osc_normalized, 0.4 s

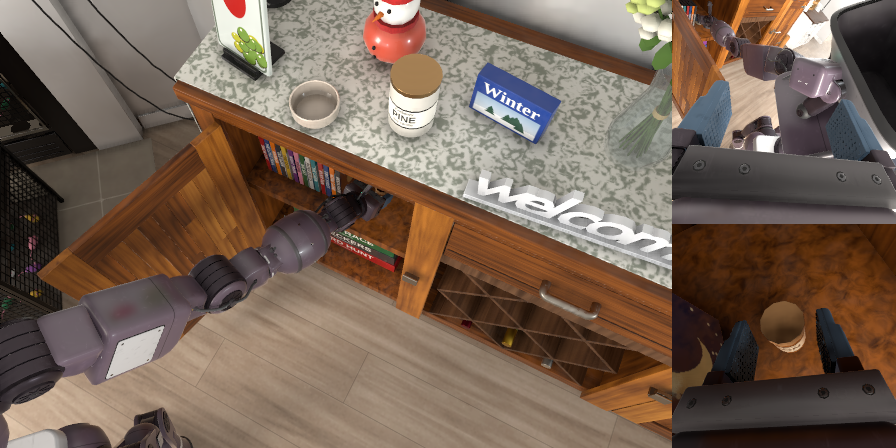R 576 -945 545, 44 -74 -51, -87 -50 -1, 58. L 498 119 1188, -30 -94 -18, -89 20 42, 94. Camera -42 -703 1805, 41 -8 -91, -29 -95 -5

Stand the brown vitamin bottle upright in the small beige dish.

[0.014, -0.025, -0.015, -0.001, 0.000, 0.007, -0.23, 0.000, 0.000, 0.000, 0.000, 0.000, 0.000, -1.00]
